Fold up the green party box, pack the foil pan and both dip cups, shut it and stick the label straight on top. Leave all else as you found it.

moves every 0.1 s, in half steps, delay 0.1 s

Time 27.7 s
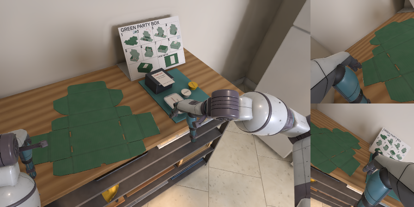C545 R544663381501600499449501586119t521486652i530630654m506630655e664650372 L403674345500600500552500414119t521513652i530370654m506370654e432710257

hold
E509499
E531496
E563493
E597489
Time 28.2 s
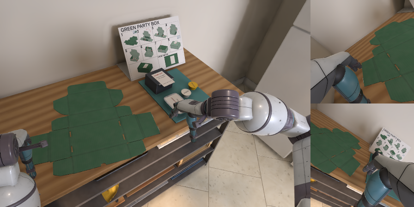C545 R544663381501600499449501586119t521486652i530630654m506630655e664650372 L403674345500600500552500414119t521513652i530370654m506370654e432710257

E623486
E639484
E642484
E632485
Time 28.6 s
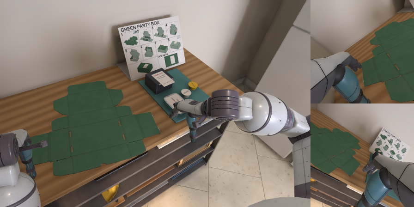C545 R544663381501600499449501586119t521486652i530630654m506630655e664650372 L403674345500600500552500414119t521513652i530370654m506370654e432710257

E609488
E576492
hold
hold
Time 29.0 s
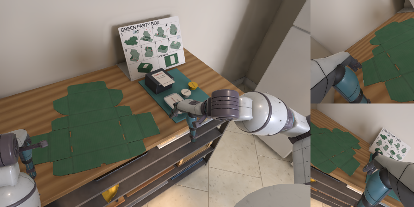C545 R544663381501600499449501586119t521486652i530630654m506630655e664650372 L403674345500600500552500414119t521513652i530370654m506370654e432710257

hold
hold
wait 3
E493502
E472509
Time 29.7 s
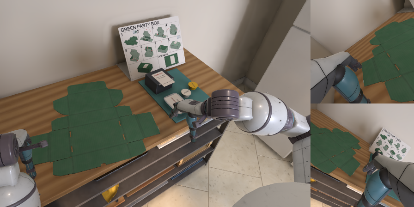C545 R544663381501600499449501586119t521486652i530630654m506630655e664650372 L403674345500600500552500414119t521513652i530370654m506370654e432710257

E440520
E407532
E383540
E374543
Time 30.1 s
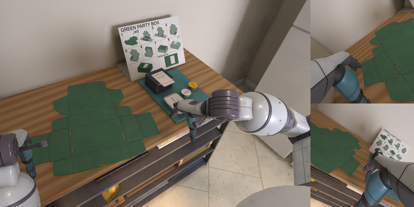C545 R544663381501600499449501586119t521486652i530630654m506630655e664650372 L403674345500600500552500414119t521513652i530370654m506370654e432710257

E381540
E405532
E440520
hold
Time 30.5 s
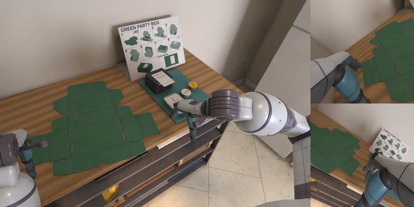C545 R544663381501600499449501586119t521486652i530630654m506630655e664650372 L403674345500600500552500414119t521513652i530370654m506370654e432710257

hold
hold
hold
hold
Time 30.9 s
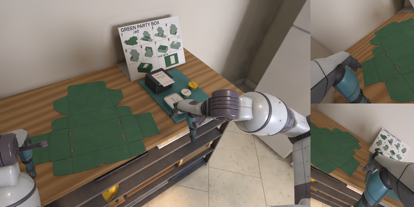C545 R544663381501600499449501586119t521486652i530630654m506630655e664650372 L403674345500600500552500414119t521513652i530370654m506370654e432710257

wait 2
B500498500
B501494501
B501489502
B502484503
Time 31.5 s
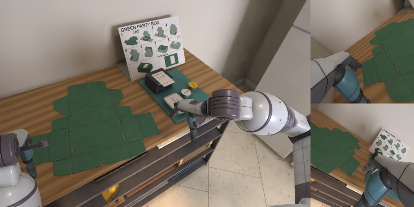C545 R545663381501600500449501586119t521486652i530630654m506630655e665650373 L404674345500600500552500415119t521513652i530370654m506370654e432710258

B502480503
B503477504
B503473504
B503470505
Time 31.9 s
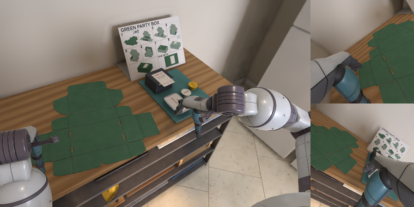C545 R550663387501600499448501585119t521486652i530630654m506630655e670650379 L410674349500600500553500415119t521513652i530370654m506370654e439710261

B503467505
B504465506
B504464506
B504463506
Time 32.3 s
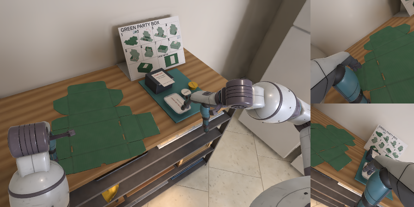C545 R560663395501600499447501585119t521486652i530630654m506630655e679650389 L420674355500600500554500416119t521513652i530370654m506370654e449710268

B504463506
B505463506
B504464506
B504466506
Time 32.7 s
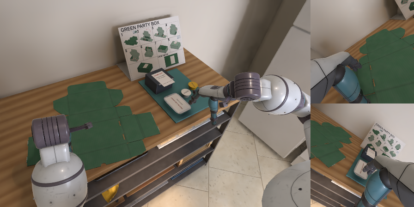C545 R569663405501600499445501584119t521486652i530630654m506630655e688650401 L431674363500600500556500417119t521513652i530370654m506370654e461710275

B504468506
B503470505
B503473504
B503477504
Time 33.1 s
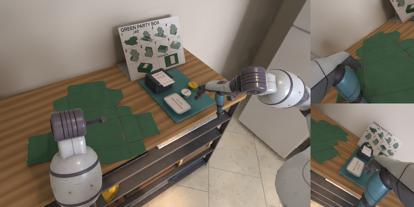C545 R577663413501600499444501583119t521486652i530630654m506630655e697650411 L439674369500600500557500418119t521513652i530370654m506370654e472710282

B502481503
B501485503
B501489502
B501494501
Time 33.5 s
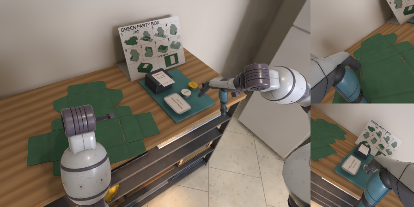C545 R582663418500600499443501582119t521486652i530630654m506630655e702650418 L444674372500600500558500419119t521513652i530370654m506370654e478710286

hold
hold
hold
hold
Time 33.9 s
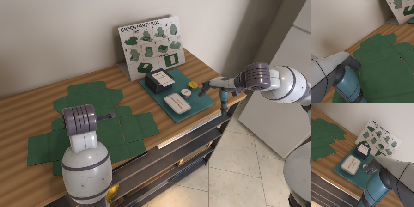C545 R582663418501600499443501582119t521486652i530630654m506630655e703650419 L444674372500600500558500419119t521513652i530370654m506370654e479710287

hold
hold
hold
hold
R500498500 L500498500
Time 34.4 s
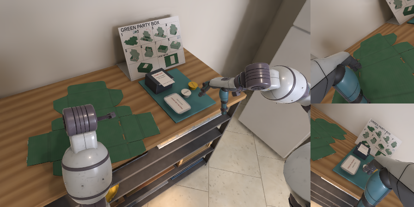C545 R582663418501600499443501582119t521486652i530630654m506630655e703650419 L445674373500600500558500419119t521513652i530370654m506370654e479710287

R500492500e497498500 L500492500e499492499
R500484500e496494499 L500482500e498482496
R501474499e497486497 L500472500e498470493
R501466499e497476497 L501466499e500464492
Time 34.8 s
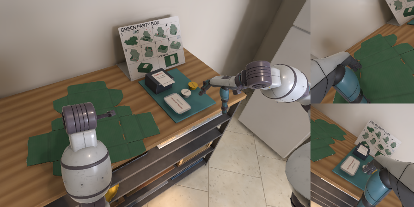C545 R582660418501600499443501582119t521486652i530630654m506630655e702649419 L445671373500600500558500419119t521513652i530370654m506370654e479707287

R500458500e497468497 L501460499e498458493
R500452500e494466497 L500452500e498452496
R500446500e493462499 L500444500e496446499
R500452500501500501500e497460497 L500450500501500501500e498452496
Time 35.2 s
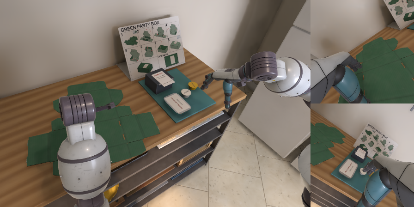C545 R582650418500600499443501582119t521486652i530630654m506630655e701643418 L445661373500600500558500419119t521513652i530370654m506370654e478698286

R500460500e500462497 L500458500e501458496
R500460500e498464496 L500460500e501460496
R500458500e497462497 L500458500e500456497
R500460500e497462497 L500460500e501458496
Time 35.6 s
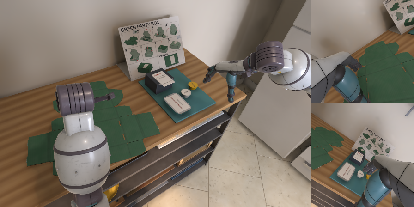C545 R582641418500600500443500582119t521486652i530630654m506630655e701635418 L445651372499600501558501419119t521513652i530370654m506370654e478688285

R500458500e497462497 L500458500e501456499
R500458500e498460496 L500458500e503456497
R500456500e501456496 L500458500e501454496
R500458500e501456496 L500458500e501456496
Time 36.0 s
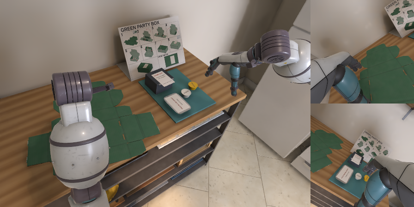C545 R582631418500600500443500582119t521486652i530630654m506630655e700626417 L445642372499600501558501419119t521513652i530370654m506370654e478678285

R500460500e501460496 L500458500e501456496
R500460500e501460496 L500460500e503456494
R500456500e503456494 L500456500e503454494
R501458499e503456494 L500456500e505454494
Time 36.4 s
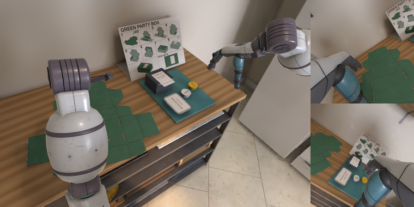C545 R582622418500600500443500582119t521486652i530630654m506630655e701617416 L445633372499600501558501419119t521513652i530370654m506370654e478668284

R501456499e504456493 L500454500501500501500e504452493
R500456500501500501500e503454491 L500454500e505452491
R500456500e504452490 L500456500e505450491
R501458499e504452490 L500456500e507450490
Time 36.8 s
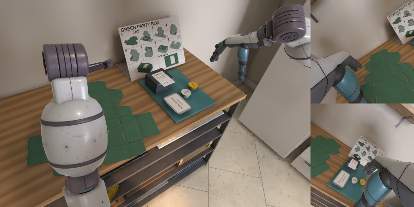C545 R582612418499600500443499582119t521486652i530630654m506630655e701607414 L445622372499600501558502419119t521513652i530370654m506370654e479657282

R501456499e504450490 L501456499e507450490
R500458500e505452488 L501458499e510450490
R500458500e505452486 L500460500e511450488
R500460500e507452484 L500460500e512448487
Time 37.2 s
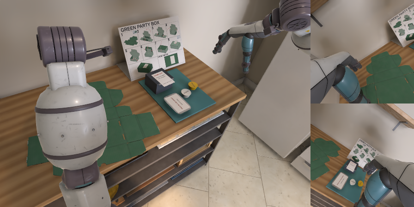C545 R582603418499600501443499582119t521486652i530630654m506630655e702596412 L445613372499600501558502418119t521513652i530370654m506370654e481646280

R500462500e508450483 L500462500e514448485
R500468500e508452480 L500468500e516452482
R500476500e509456478 L500478500e519454480
R499486501499500499500e506466481 L500490500499500499500e518464481
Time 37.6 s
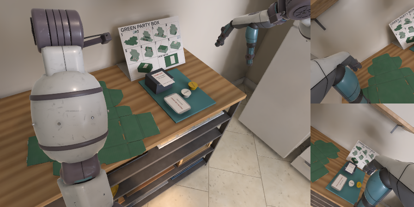C545 R582595418499600500443499582119t521486652i530630654m506630655e704586408 L445605372499600501558502419119t521513652i530370654m506370654e484635277

Re502482489 L499500501e511480488
R497508503499500499500 L499512501499500499500e505498494
R499506504 L499508501
hold
